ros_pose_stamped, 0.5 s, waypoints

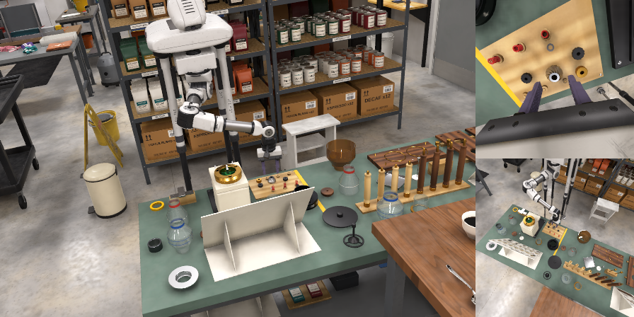R 642 227 68, -1 -1 -100, -18 -98 1, 52. Base. Camera 2341 -200 1117, -87 14 -48, 22 97 -12
pose: {position: {x: 0.6424, y: 0.2268, z: 0.0679}, orientation: {x: 0.996, y: -0.088, z: -0.005, w: 0.004}}
gripper: {position: 0.0517}
base: {forward: 0.0000, left: 0.0000, turn_left: 0.000}

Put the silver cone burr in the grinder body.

pose: {position: {x: 0.6431, y: 0.2272, z: 0.0223}, orientation: {x: 0.996, y: -0.088, z: -0.004, w: 0.004}}
